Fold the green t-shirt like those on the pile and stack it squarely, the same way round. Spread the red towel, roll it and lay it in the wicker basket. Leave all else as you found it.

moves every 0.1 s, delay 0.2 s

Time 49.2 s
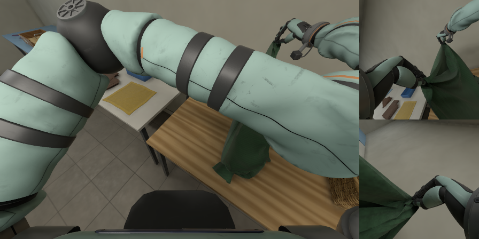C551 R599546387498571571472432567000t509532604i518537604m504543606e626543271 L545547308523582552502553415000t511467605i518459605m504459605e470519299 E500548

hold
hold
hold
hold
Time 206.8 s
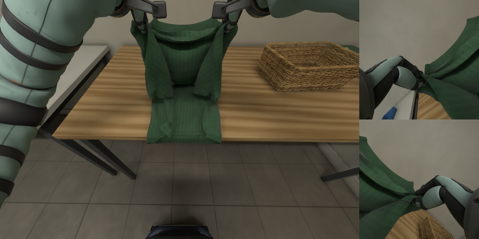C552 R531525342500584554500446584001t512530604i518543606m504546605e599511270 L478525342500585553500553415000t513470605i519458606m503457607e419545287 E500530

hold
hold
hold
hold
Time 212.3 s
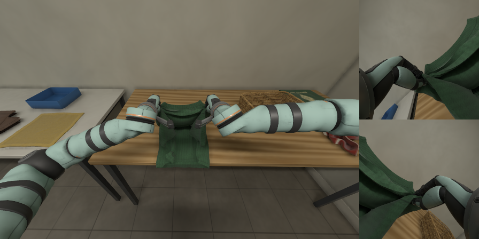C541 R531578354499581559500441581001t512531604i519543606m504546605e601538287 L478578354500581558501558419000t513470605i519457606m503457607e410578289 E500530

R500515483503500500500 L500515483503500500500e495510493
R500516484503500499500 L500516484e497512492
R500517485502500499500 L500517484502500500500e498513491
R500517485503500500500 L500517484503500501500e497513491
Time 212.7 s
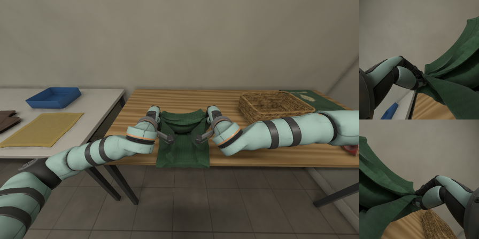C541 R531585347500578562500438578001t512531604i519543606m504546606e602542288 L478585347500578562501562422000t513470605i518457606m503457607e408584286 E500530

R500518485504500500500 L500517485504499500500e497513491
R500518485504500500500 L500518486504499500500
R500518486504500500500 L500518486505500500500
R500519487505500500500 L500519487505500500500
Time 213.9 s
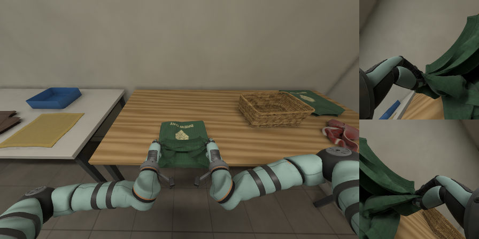C540 R531612332500565576500424565001t512531604i519543606m504546606e601573287 L478612331499565576501576435000t513470605i518457606m503457607e404601273 E500530

R500521491505499500500e498523491 L500520491504500501500
R500519493504500500500e499522490 L500519492504500500500
R500516494503500500500e498518492 L500516494503500500500
R500510495502500500500 L499511496502500500500
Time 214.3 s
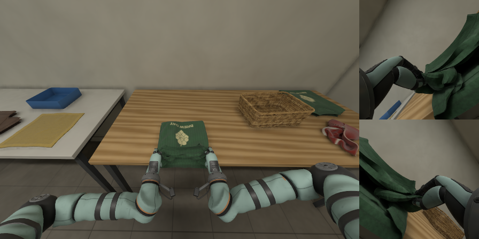C540 R531622328499560580499420560001t512531604i519543606m504546606e600584283 L478622328499560580500580440000t513470605i518457606m503457607e405605269 E500530

R500506497 L499506497
R500502498501500500500
hold
hold
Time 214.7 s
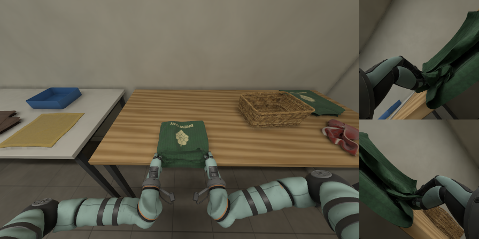C540 R531626327500558582500418558001t512531604i519543606m504546606e600590280 L478626326499558582501582442000t513470605i518457606m503457607e405607267 E500530

L500499499501500500500
hold
R500498500
L500498500
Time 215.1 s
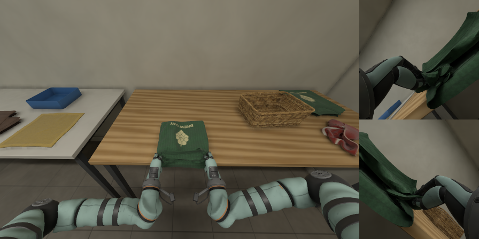C540 R531626327499557582500418557001t512531604i519543606m504546606e600590280 L478626326499557582501582443000t513470605i518457606m503457607e405607267 E500530

R500498500
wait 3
R500499499501500500500 L500499499501500500500
R500500498503500500500e500506496 L500500498503500500500
R500501497506500500500e500511492 L500501498506500500500
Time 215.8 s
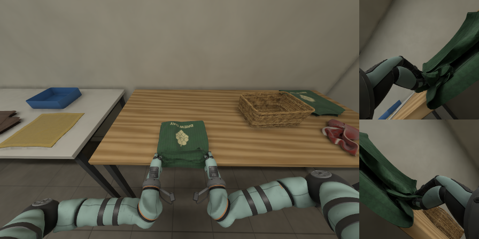C540 R531626327499557582500418557001t512531604i519543606m504546606e600590280 L478626326499557582501582443000t513470605i518457606m503457607e406607267 E500530

R501502497509500500500 L500501497509500500500
R501503497511500500500 L500502497512500500500
R500503496513500500500 L500503497513500500500
R500503496513500500500e496519489 L499503497513500501500
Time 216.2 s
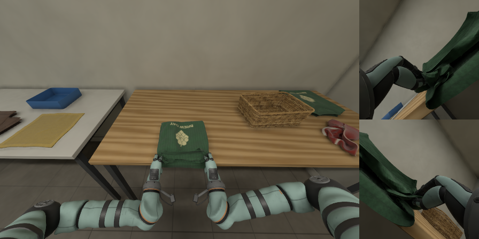C540 R531627327500550587500413550001t512531604i519543606m504547606e599594277 L478627326499550587501587450000t513469605i518457606m503457607e406609266 E500530

R500503497513499500500e497520486 L500503497513500501500
R501503497512499500500 L500503497512500500500
R501502497510500500500 L500502498510500500500
R500501497507500500500m501486492 L500501498507500500500
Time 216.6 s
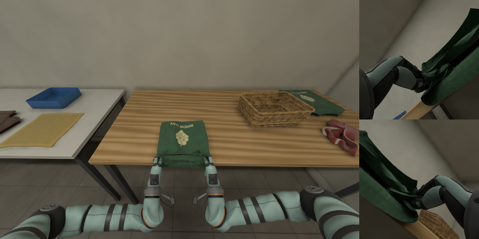C540 R531628326499532595500405532001t512532604i519543606m504547606e598602273 L478628325499532595500595468000t513469605i518457606m503457607e409612264 E500530

R500500498504500500500 L500500499504500500500
R500500499502500500500
Rm504487493
hold
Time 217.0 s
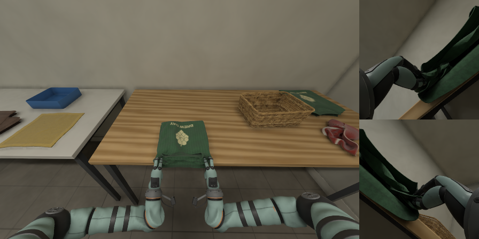C540 R532629325499522598500402522000t512532604i518543606m500546605e596605271 L478629325499521598500598479000t513469605i518457606m503457607e411614263 E500530

hold
hold
hold
hold
L500498500
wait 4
Rt505533482i496475486m504488494 Lt504466482i495526485m502515491
Rt504522490i498486493m503494496 Lt502477489i498515492m501507494
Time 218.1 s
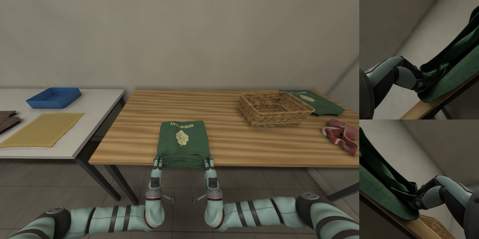C540 R532629325499521598499402521000t512532604i518543606m501546605e596605271 L478629325499521598500598479000t513469605i518457606m503457607e411614263 E500530

Rt501502498i499504499m501504499 Lt500496497i499496499m501494497
Rt501491500i500513499m498510499 Lt499508500i500486501m501487499
Rt502489501i501515500m499510500 Lt500511500i500487499m501487499
Rt501488501i500512500m500508500 Lt500511501i500489499
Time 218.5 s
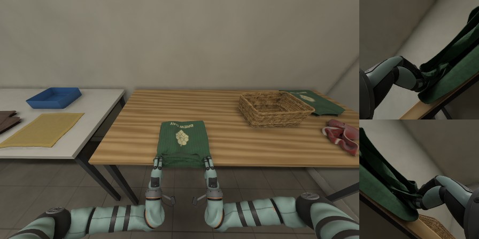C540 R532629325499521598499402521003t511532603i517545605m504550605e596605271 L478629325499521598500598479003t513469603i517453606m503453605e411614263 E500530

Rt500495500i500505500m500502500 Lt500505501i500497499m500497500
Rt500499500i500499500 Lt500501500
Ri500499500 Lt500499500m500501500
Rm500499500
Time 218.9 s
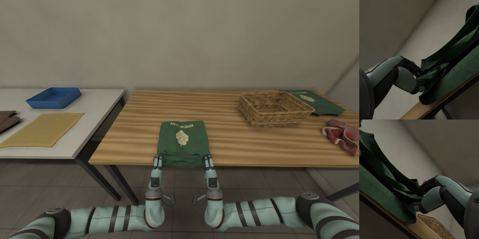C540 R532629325499521598499402521023t513522604i518557605m503557605e596605271 L478629325499521598500598479023t513479604i518443605m504442605e411614263 E500530

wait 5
R500499498t500497500i500503500m500503500 L500499498t500503500i500497500m500497500
R500499496t500496500i500504500m500504500 L500500496t500504500m500496500
R500499494 L500500493i500497500
R500500491t500497500 L499500491e500500499
R499500489 L499501489
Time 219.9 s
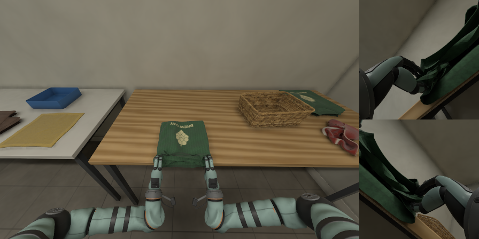C540 R532629324499521598499402521027t513520604i518560605m503560605e596605270 L478629324499521598500598479028t513481604i518440605m504440605e411614263 E500530

R499501488 L500501488
R500502488 L500501488
R500501488e502508489 L500502488500500499500
R500501487500500501500 L500502488
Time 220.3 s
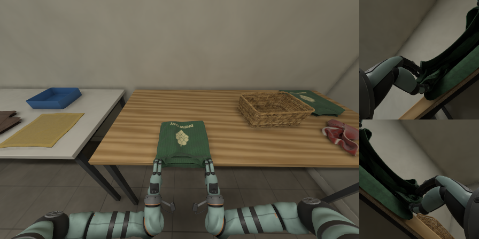C540 R531630320499521598499402521030t513518604i518561605m503561605e597607268 L478630320499521598500598479030t513482604i518439605m504439605e411615261 E500530

R500501488499500501500 L500502487499500500500
R500502488499500500500 L501502488
R500502488499500500500 L501502489499500500500
R500502489499500500500 L500502489
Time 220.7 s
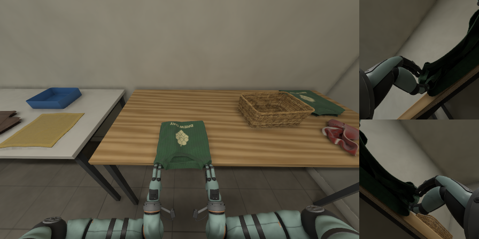C540 R531631315499522598500402522030t513518604i518561605m503561605e598610264 L478632314499522598500598478030t513482604i518439605m504439605e410617258 E500530

R500502491499500500500 L500502491499500500500
R500501493 L500501494
R500500495 L500500496
hold
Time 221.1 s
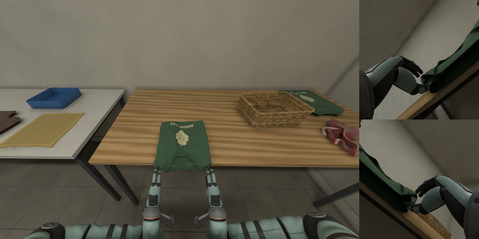C540 R532633310499524597500403524030t513518604i518561605m503561605e598611261 L479633311499524597500597476030t513482604i518439605m504439605e410618256 E500530

hold
L500498499
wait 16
Rt500494500i500506500m500506500 Lt500506500i500494500m500494500
Rt500489500i500511500m500512500 Lt500512500i500489500m500489500
Rt500484500i500516500m500516500 Lt500516500i500484500m500485500
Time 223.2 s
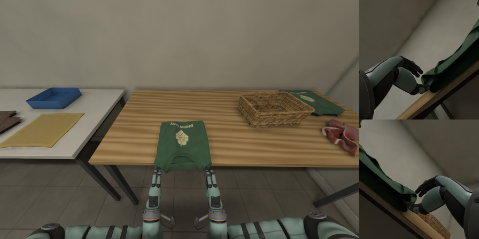C540 R532633310499524597500403524031t513517604i518561605m503561605e598612260 L479633310499524597501597476030t513482604i518439605m504439605e410618255 E500530

Rt500485500i500514500m500514500 Lt500515500i500485500m500486500
Ri500509500m500509500 Li500491500
hold
hold
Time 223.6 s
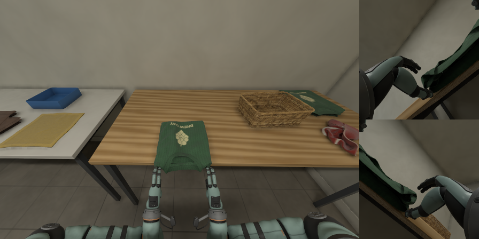C540 R532633310499524597500403524064t513501605i518578605m503578605e598612260 L479633310499524597501597476064t512499605i518421605m504422605e410618255 E500530

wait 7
R500499500499500500500 L501499500499500500500
R499500501 L501500501
R499501503499500499500 L501500503499500500500
R500501505 L501500505e502498507
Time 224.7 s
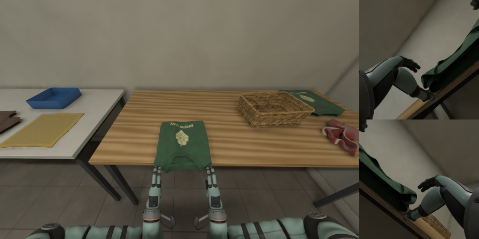C540 R532633310499524597500403524070t513498604i518580605m503580605e598612261 L479633310499524597500597476069t512502604i518420605m504420605e410618255 E500530

R500500507 L501500507499500500500
R500499508499500500500 L501500508
R500499508 L500499508499500500500
R500499508 L499498508
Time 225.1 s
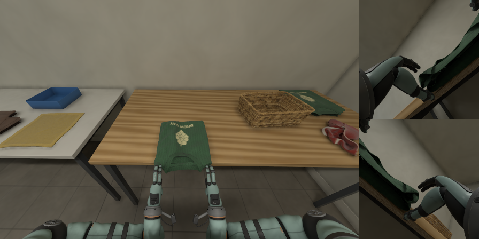C540 R531634312499525597499403525070t513498604i518580605m503580605e598611262 L479634312499526597500597474069t512502604i518420605m504420605e411618257 E500530

R499498508 L499498508
R499498509 L500499509
R500498509 L500498509
R500498508 L500498509
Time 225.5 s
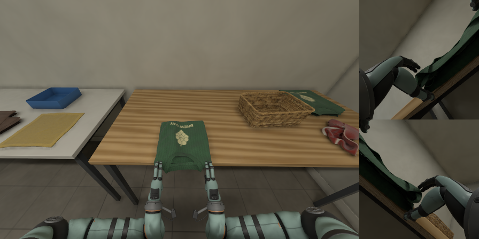C540 R531634316499526597500403526070t513498604i518580605m503580605e597610263 L479634316499526596500596474069t512502604i518420605m504420605e411617259 E500530

R500498508 L500498508
R500498508 L500498508
R500498507 L500498507
R500498506 L500498506
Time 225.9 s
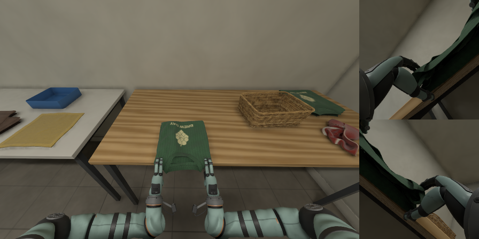C540 R531634320499526597500403526070t513498604i518580605m503580605e597609265 L479634321499526596500596474069t512502604i518420605m504420605e412616260 E500530

R500498504 L500498504
R500498502 L500498502
hold
hold
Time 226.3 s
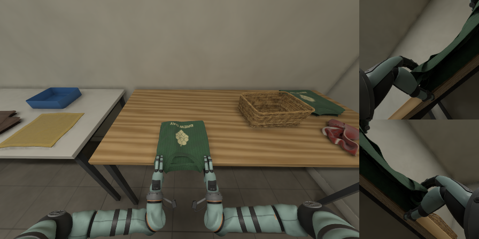C540 R531634323499526597499403526070t513498604i518580605m503580605e596609266 L479634324499526596500596474069t512502604i518420605m504420605e412615262 E500530

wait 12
R500499500t500506500i500495500m500495500 L500499500t500494500i500505500m500505500
R500499501 L500499501
Rt500506500i500495500m500495500e498497504 Lt500495500i500505500m500505500
R500498500t500505500i500495500m500495500 L499498500t500495500i500505500m500505500
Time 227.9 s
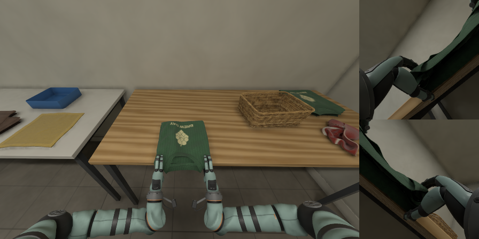C540 R531634324499526597499403526068t513499604i518579605m503579605e596609266 L479634324499526596500596474067t512501604i518421605m504421605e412615262 E500530

Rt500505500i500495500m500495500 Lt500495500i500505500m500505500
Rt500505500i500495500m500495500 Lt500495500i500505500m500505500
Rt500505500i500495500m500495500 Lt500495500i500505500m500505500
Rt500505500i500495500m500495500 Lt500495500i500505500m500505500
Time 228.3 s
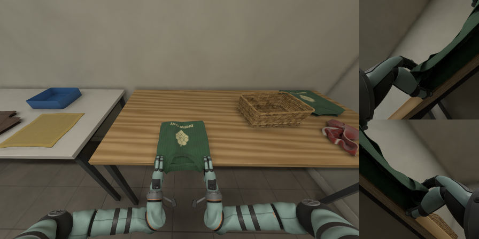C540 R531634324499526597499403526054t513506604i518572605m503573605e596608267 L479634325499526596500596474053t513494604i518428605m504428605e413615262 E500530

Rt500505500i500495500m500495500 Lt500495500i500505500m500505500
Rt500504500i500495500m500495500 Lt500496500i500505500m500505500
Rt500504500i500495500m500495500 Lt500496500i500505500m500505500
R500497498t500504500i500495500m500495500 L500498499t500496500i500505500m500505500
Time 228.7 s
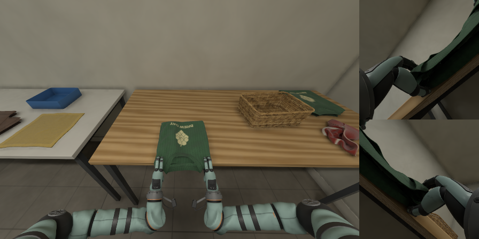C540 R531634324499526597499403526042t513512604i518566605m503567605e596608267 L479634325499526596500596474042t513488604i518434605m504434605e412615262 E500530

Rt500504500i500495500m500495500 L500497498t500496500i500505500m500505500
R500497498t500504500i500495500m500495500 L500496497t500496500i500505500m500505500
R499496497t500504500i500495500m500495500 L500496497t500496500i500505500m500505500e499497504
R499496497t500504500i500495500m500495500 L500496498t500496500i500505500m500505500e499497504
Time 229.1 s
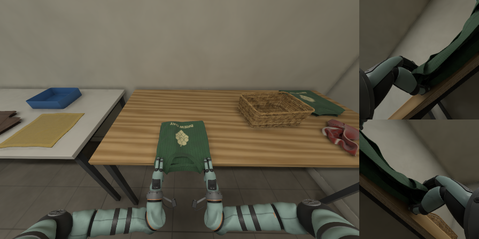C540 R531633324499526597499403526032t513516604i518560605m504560605e596608267 L479633325499526596500596474031t513484604i518440605m504440605e412615262 E500530

R500496498t500504500i500495500m500495500 L500496498t500496500i500506500m500505500
R500496499t500505500i500494500m500494500 L500496499t500495500i500506500m500505500
Rt500505500i500494500m500494500 Lt500495500i500506500m500505500
R500497499t500505500i500494500m500494500 Lt500495500i500506500m500505500
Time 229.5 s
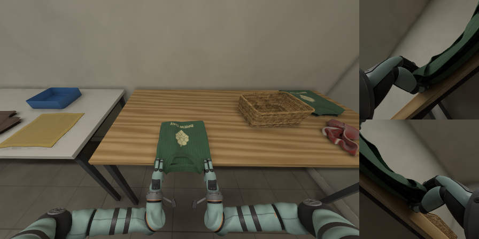C540 R531632323499526596500403526022t513520605i518554606m504555606e597608267 L479632324499527596500596473021t513479605i518446606m504446605e412614263 E500530

R500498500t500505500i500494500m500494500 L500498500t500495500i500506500m500505500
Rt500505500i500493500m500494500 Lt500495500i500507500m500505500
R500498501t500506500i500493499m500493499 L500498500t500494500i500508499m500506500
R500498501t500507500i500492498m500493499 L500498501t500493500i500508498m500506500
